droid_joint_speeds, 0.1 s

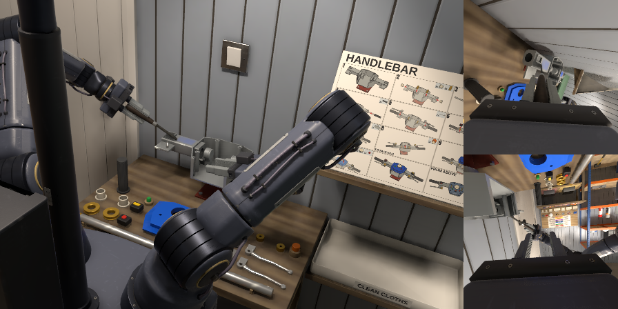R joints 23 41 14 108 60 58 38, 459 -60 225, 11 97 -23, -99 11 2, 36. L joints 22 38 -1 78 43 63 -22, 586 251 236, 33 -75 -57, 24 -52 82, 21. Torso joints 560. Base. Camera -472 -458 850, 81 31 -50, 40 -91 9

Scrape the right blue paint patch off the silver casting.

[0.00, 0.00, 0.00, 0.00, 0.00, 0.00, 0.00, 0.67, -0.12, 0.05, 0.03, 0.00, 0.02, -0.13, 0.08, 1.00, 0.000, 0.000, 0.000, 0.00]
